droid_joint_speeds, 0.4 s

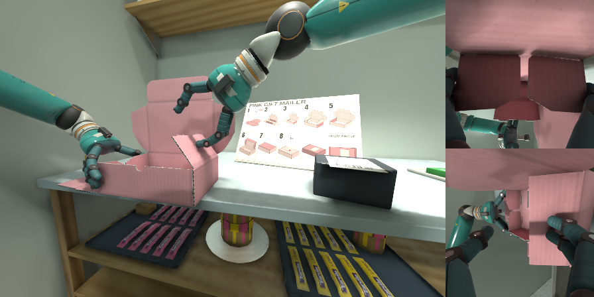R joints 125 46 -86 105 -92 28 8, 493 170 953, 17 79 -59, 0 -60 -80, 76, tips 0 -47 146, 12 46 146, -12 46 146. L joints 92 96 -88 83 -17 70 -18, 492 346 836, 1 -81 -59, 100 1 0, 126, tips 0 92 134, 12 -85 139, -12 -89 137. Torso joints 365. Base. Head 14 8. Camera 183 22 946, 96 24 -14, 24 -97 0

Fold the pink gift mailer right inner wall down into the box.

[0.03, -0.09, -0.02, -0.05, -0.06, 0.05, 0.09, 0.41, 0.000, 0.000, 0.000, 0.000, 0.000, 0.000, 0.000, 0.000, 0.000, 0.00, 0.00, 0.00, 0.00, 0.00, 0.00, 0.00, 0.00, 0.000, 0.005, -0.003, 0.000, -0.003, -0.003, 0.000, -0.004, -0.002, 0.000, 0.000, 0.000, 0.000, 0.00, 0.00]
